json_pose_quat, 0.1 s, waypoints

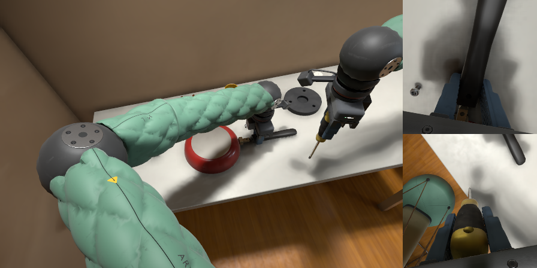R 558 -99 242, 0 0 -100, 79 -61 0, 33. L 734 -48 18, 0 0 -100, -96 29 0, 26. Base. Camera 371 284 716, 56 -19 -81, -44 -89 -10
{"right": {"position": [0.558, -0.099, 0.242], "rotation": [0.001, -0.899, -0.439, 0.000], "gripper": 0.033}, "left": {"position": [0.734, -0.048, 0.018], "rotation": [0.001, 0.594, -0.805, 0.001], "gripper": 0.026}, "base": [0.000, 0.000, 0.000]}

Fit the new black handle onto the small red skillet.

{"right": {"position": [0.559, -0.099, 0.242], "rotation": [0.000, -0.900, -0.437, -0.001], "gripper": 0.000}, "left": {"position": [0.737, -0.041, 0.018], "gripper": 0.000}, "base": [0.000, 0.000, -0.001]}
